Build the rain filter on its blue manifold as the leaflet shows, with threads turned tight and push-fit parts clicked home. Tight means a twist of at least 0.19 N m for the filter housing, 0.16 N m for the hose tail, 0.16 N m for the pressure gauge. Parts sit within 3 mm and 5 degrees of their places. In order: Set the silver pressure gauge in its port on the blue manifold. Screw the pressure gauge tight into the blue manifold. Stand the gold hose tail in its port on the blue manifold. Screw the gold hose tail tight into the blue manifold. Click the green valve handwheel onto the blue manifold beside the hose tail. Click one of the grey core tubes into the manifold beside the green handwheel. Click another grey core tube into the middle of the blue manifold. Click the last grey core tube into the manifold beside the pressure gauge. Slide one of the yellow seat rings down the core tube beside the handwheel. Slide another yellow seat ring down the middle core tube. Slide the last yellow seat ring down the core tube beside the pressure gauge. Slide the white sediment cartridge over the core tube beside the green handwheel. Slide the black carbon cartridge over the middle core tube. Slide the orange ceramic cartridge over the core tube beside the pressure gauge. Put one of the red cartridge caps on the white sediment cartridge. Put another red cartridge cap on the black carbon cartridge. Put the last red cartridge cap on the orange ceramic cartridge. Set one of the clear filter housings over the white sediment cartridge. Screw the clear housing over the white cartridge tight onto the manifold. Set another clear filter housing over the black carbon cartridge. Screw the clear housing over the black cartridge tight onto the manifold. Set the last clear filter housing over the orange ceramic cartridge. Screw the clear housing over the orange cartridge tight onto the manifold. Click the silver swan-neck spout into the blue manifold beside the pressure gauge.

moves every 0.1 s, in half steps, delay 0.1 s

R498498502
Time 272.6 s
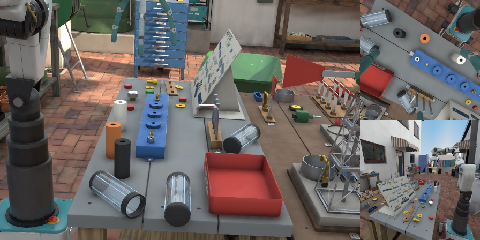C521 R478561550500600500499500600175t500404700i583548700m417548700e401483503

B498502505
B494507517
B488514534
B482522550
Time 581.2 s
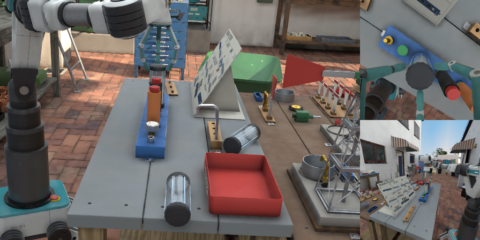C521 R486597629500600500506500400057t500465700i531518699m469518699e465543546

R498498501500512498500t500514497i482489496m519489496
R498498501500546498500t500525492i469482489m532481489e494496492
R498498501500588498500t500533490i460478484m541476484
R498498501500620500500
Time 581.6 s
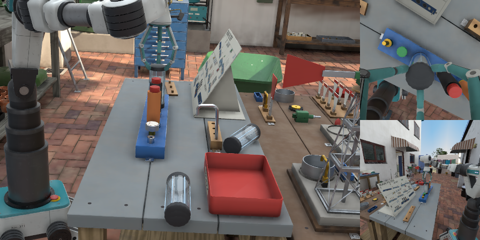C521 R486597629500600500486500401050t500469698i527515699m473517699e465542546

R498498501500636500500m539475484
R498498501500642500500t500530491e494494492
R498498501500644500500m539474484
R498498501500644500500i460480484
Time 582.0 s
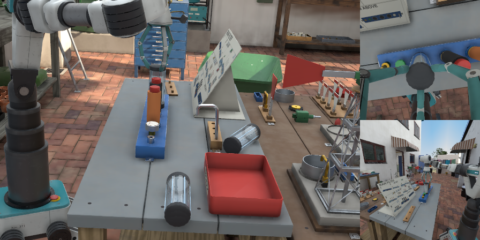C521 R486597629500600500423500437049t500470698i527515699m473517699e465541545

R496498501500644500500
R497498503500644500500
R497498503500644500500e495494495
R497498503500644500500
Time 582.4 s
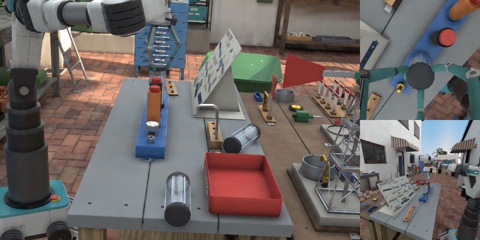C521 R486597629500600500400500510049t500470698i527515699m473517699e464541545

R497498503500644500500i459480484m538473484
R497498503500642500500
R497498503498642500500
R497498503498644500500e497496495
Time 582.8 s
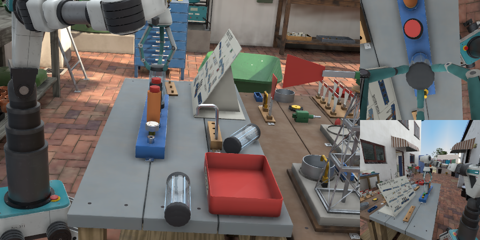C521 R486597629499600500435499576049t500470698i528514699m474517699e464540545

R497498503498638500500i458483484m536472484
R497498503500602498500i456485484m534471484
R496498501500560500500i454489483m531468484
Ri450495483m526462484
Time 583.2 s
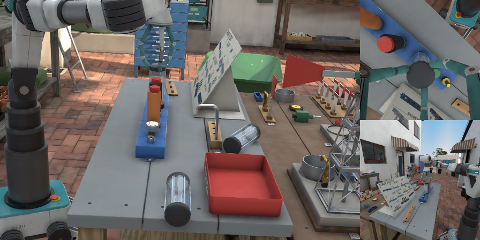C521 R487597629500600500489500599050t500470698i534505698m482524698e464539545

R493498502i448499484m523458484
Rt501530491i448501484m522456484
Rt501530491i448503484m522454483
Rt500516496i473501494m513476494
Rt500501500i501500500m501500500
Rt500499500m500501500
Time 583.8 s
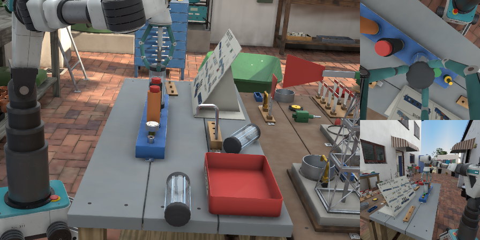C521 R486597629500600500492500600050t500469698i532505698m481524698e464539545

Rt500499500i501501500m499500500
Rt500499500i501502500m498500500
Rt500498500i502503500m497500500
Rt500491501i506510501m487501501
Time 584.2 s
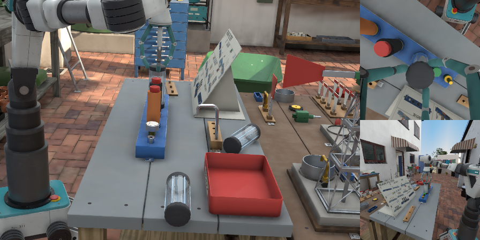C521 R486597629500600500494500600055t500466698i535505698m480526698e464539545

Rt500483501i508515501m482501501
Rt500487501i506514501m483500501
Rt500494500i503509500m490499500
hold
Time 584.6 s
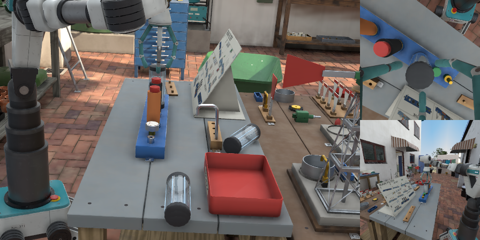C521 R486597629500600500494500600082t500451699i542521699m461526699e464539545

Rt500501500i500502500m498499500
R498486501m499499500
R498466500i500501500
R504446493500502498500
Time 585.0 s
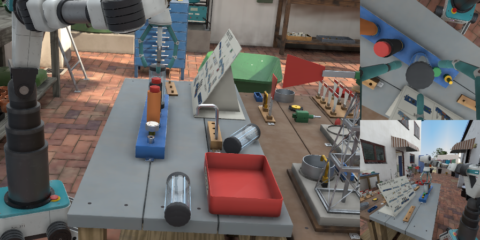C521 R486596629499600500494500600083t500452699i542524699m458524699e464539545

R513430481502504499500
R534438457504510499500
R555462429511518499500
R573492407513524499500
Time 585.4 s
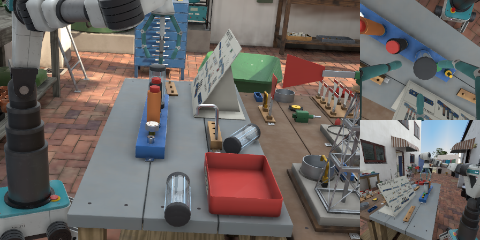C521 R491587624500600502499498600084t500452699i542524699m458524699e461538542

R583512393515528498500
R586522388515530498500
R588528388515530498500
R589530386515530500500
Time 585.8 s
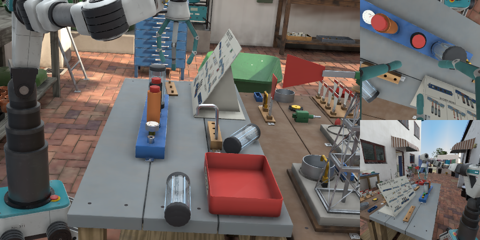C521 R505589608501599511514489598084t500452699i542524699m458524699e452543532

R588530388515528500500
R589530386515528500500
R588530388515528500500
R588530388514528502500
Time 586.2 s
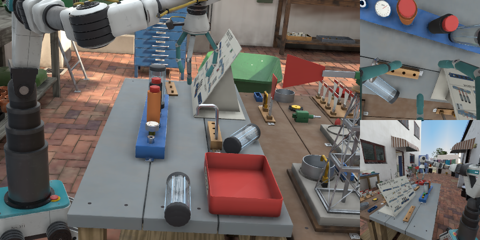C521 R519594590503598519529481594084t500452699i542524699m458524699e446547528

R588530388514528502500
R588530388514528502500
R588530388516530502500
R586536390516530504500e530500520
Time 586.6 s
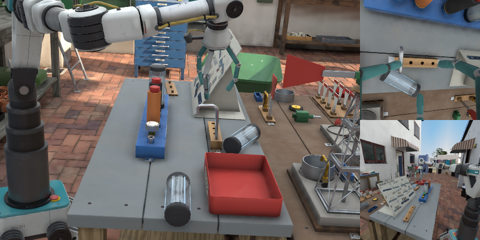C521 R534600573504596527543474586084t500452699i542524699m458524699e446548528

R582546395517530504500e539498526
R571562409514526503500e542504531
R553576429508518502500
R532580455
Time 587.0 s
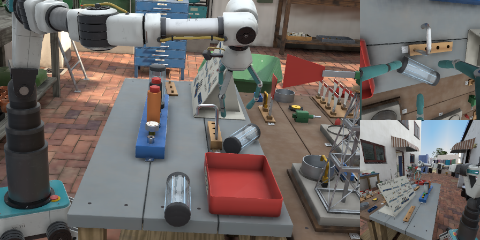C521 R546609558505594535556468576084t500452699i542524699m458524699e452549532

R514576477
R504554491
R498530500
hold
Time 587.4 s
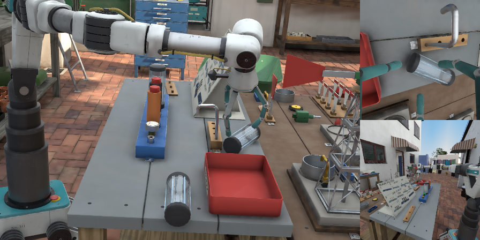C521 R549619555506594535557468576084t500452699i542524699m458524699e454551533

hold
hold
hold
R498512508
R500528515
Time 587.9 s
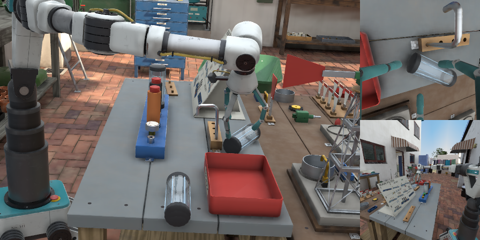C521 R549620555506594535557468576084t500452699i542524699m458524699e453551533

R500548523
R501560527
R501560527
R500556523
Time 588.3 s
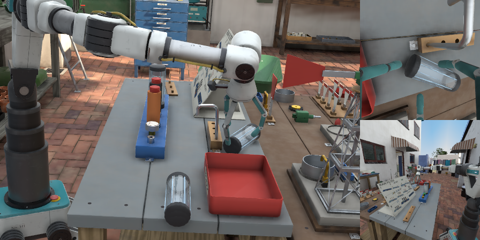C521 R549629559506594534557468576084t500452699i542524699m458524699e454554534

R499542518
R498532514
hold
R497508505
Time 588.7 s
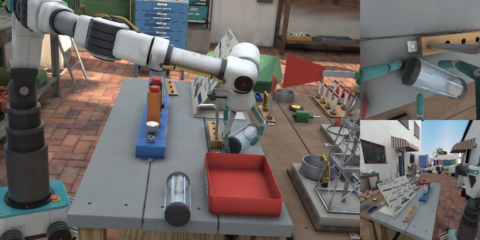C521 R550635561506594535557468576084t500452699i542524699m458524699e455555535

hold
hold
hold
Rt500503500i497499500m502498500
Rt500508500i493496500m507496500
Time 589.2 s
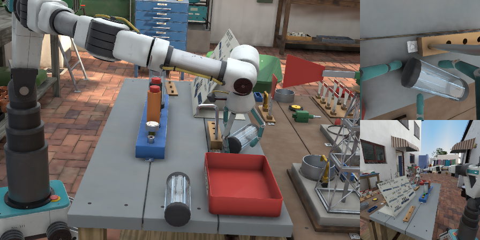C521 R550636561506594535557468576083t500452699i542524699m459524699e455556535

Rt500512500i489494500m510494500
Rt500512500i490494500m510494500
Rt500503500i497498500m503498500
Rt500510498i486492497m514492497
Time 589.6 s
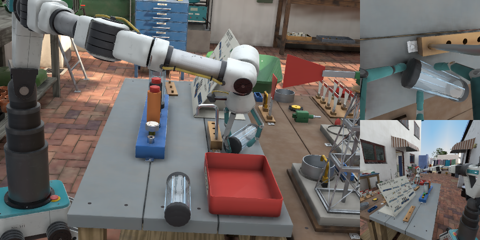C521 R550636561506594535557468576063t500463700i533519700m466519700e455556535

Rt500520494i473484492m527484492
Rt500528492i465480488m535480488
R496492501t500526493
R496476501t500524494i466481489m535481489
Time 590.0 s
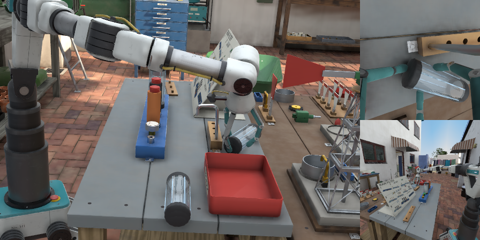C521 R550636561506594535557468576058t500466698i531518699m468518699e455556535

R498452501
R497416503m535481488
R497386503
R490364506
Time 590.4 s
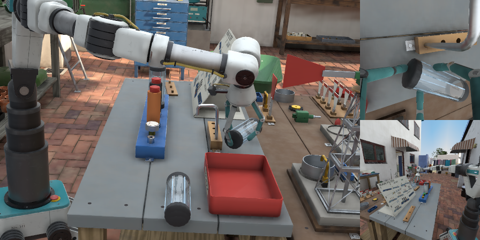C521 R550626561506594535557468576058t500466698i531518699m468518699e455553534

R483358508500496498500
R476372514503484495500
R466392518505468487500
R459416523510444478500
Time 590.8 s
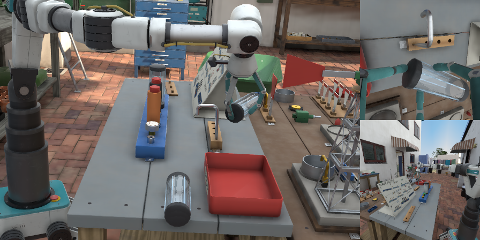C521 R547606563506593536551466579058t500466698i531518699m468518699e453549533

R452430525515422467500
R447442530519408457500
R442448535519402451500i465482488m535482488
R437452538520402447500
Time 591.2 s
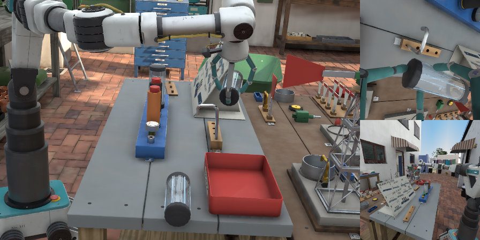C521 R540596568506588546505453588058t500466698i531518699m468518699e447549528

R432454540519404443500
R430454540520406439500
R430456542520408437500
R430456542521410433500
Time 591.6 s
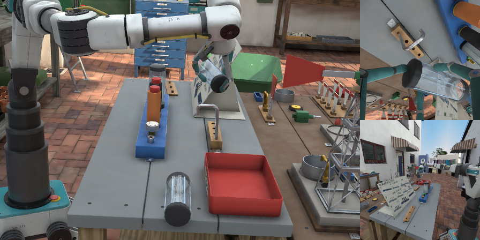C521 R530589575506581558447453570058t500466698i531518699m469519699e438550522

R431456542520412431500
R429456542521414427500
R429456542519418424500
R430456540520420421500
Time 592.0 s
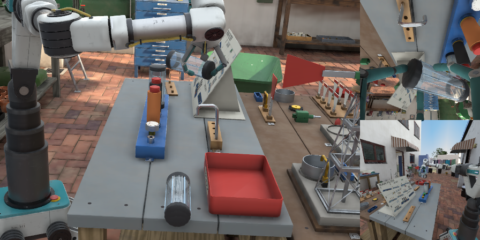C521 R519582582506572570408477531058t500466698i531518699m469519699e428551518

R432458540521424419500
R432458540521426417500t500522495i464483488m536482488
R431458542522430415500
R431456542521432410500
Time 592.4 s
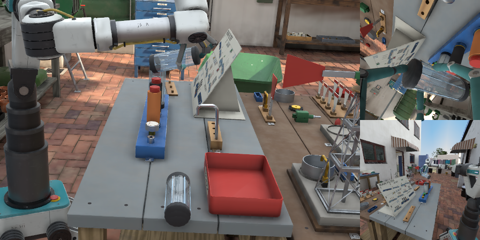C521 R509575589505561579402520491058t500467698i532518699m469519699e419552515

R430458542521436408500
R430458542520440404500
R430458542520442404500
R431458542521446402500
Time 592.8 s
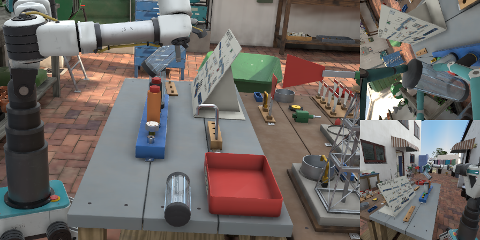C521 R498568596505549587433566467058t500467698i531519699m469519699e409554512

R433460543521450402500
R438474540520456406500
R446490534519464416500
R461512523513476441500e483590510
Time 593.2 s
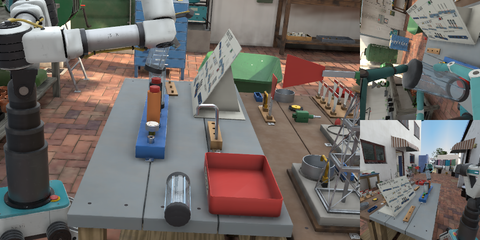C521 R489563602505537593484592464058t500467698i531519699m469519699e402559511

R476526514e495594513
R488526507i463483488e505574512
hold
R495506505500498500500
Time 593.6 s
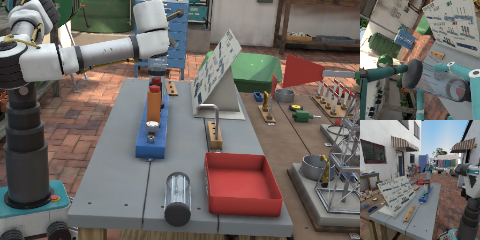C521 R486566604504533594498594467058t500467698i531519699m468519699e401571513

hold
Rm537483487
hold
R498500501
R498504501
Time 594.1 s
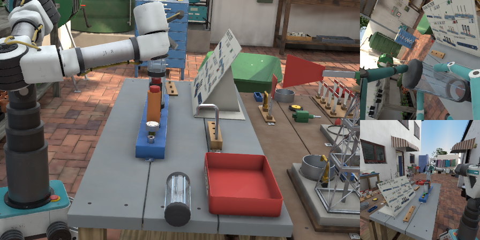C521 R486567604504533594498594467058t500467698i531519699m468519699e401571513

R500510502
R498512501
R498514501
R498514501
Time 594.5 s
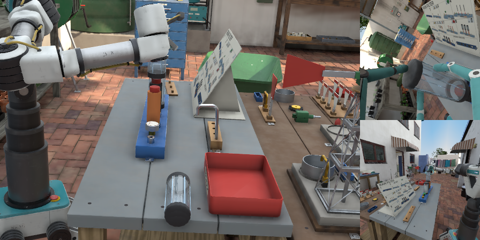C521 R486568604504533594498594467058t500467698i531519699m468519699e400571513

R498524501
R498540501
R496562501
R496580501t500521495i463483488m538483487e479520503
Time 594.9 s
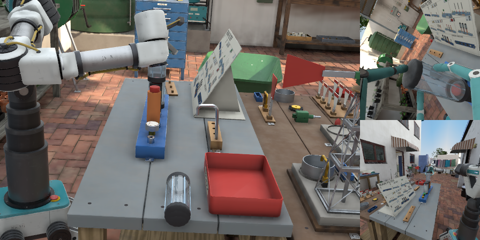C521 R486573604504533594498594467058t500467698i531519699m468519699e399571513

R496592501
R498598501
R498596501500500500500
R498588501
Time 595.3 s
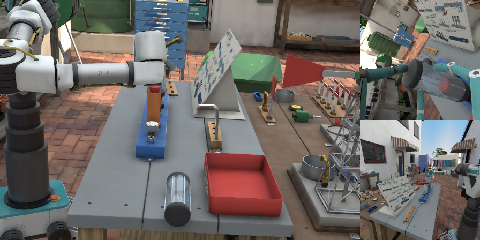C521 R486588605504533594498594467058t500467698i531519699m469519699e397574513

R496570501
R496552501e497516503
R496532501e500510502
hold
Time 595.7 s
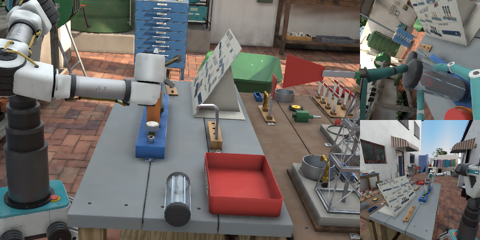C521 R486599605504533594498595467058t500467698i531519699m469519699e396576513

hold
hold
hold
Rt500510498i480492495m520492495
Rt500501500i500500501m500500501
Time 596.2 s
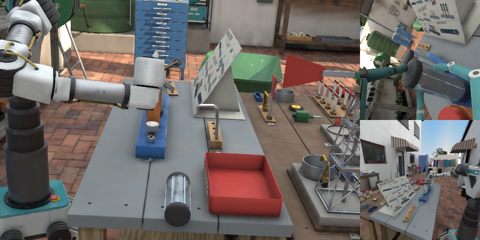C521 R486601604504533594498594467063t500464698i533519699m466519700e396576513

Rt500499500i501500500m499500500
Rt500499500i501501500m499501500
Rt500499500i501501500m499501500
Rt500499500i502502500m499502500
Rt500490500i507504500m493505500
Rt500487501i507504500
Rt500491501m495502500
hold
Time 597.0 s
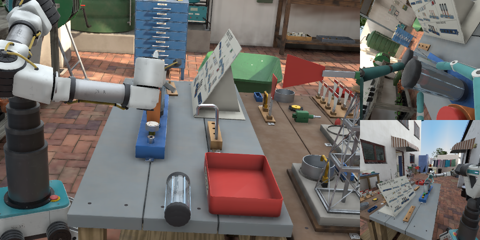C521 R486601604504533594498594467081t500453699i539524699m460524699e396576513

R498486501t500501500i501500500
R498466501
R498436501
R497408503
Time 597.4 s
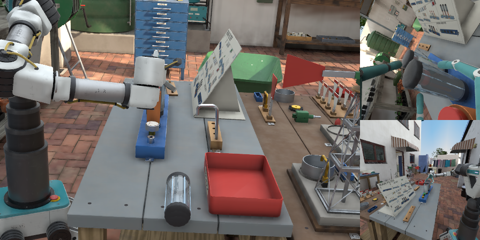C521 R486598604504533594498594467082t500452699i541524699m459524699e396575513

R497404503e509490498
R497420503e506498500
R497446503493496488500e510500501
R497464503481488470500
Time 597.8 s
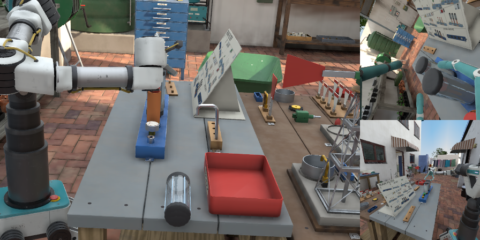C521 R486585605504533594498594467082t500452699i541524699m459524699e397573513

R497476505467478452500
R498482508459470444500
R498486508455466441500
R498488508453462441500
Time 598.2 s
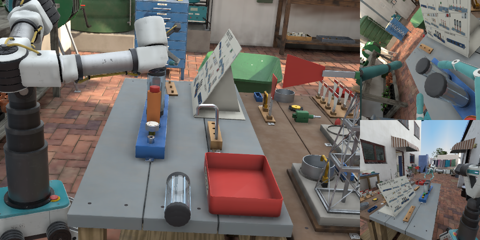C521 R486583605503548588525585453082t500452699i541524699m459524699e403570513

R498488508453458443500
R498490510454454445500e560474507
R498492510453452449500
R498496510454448453500
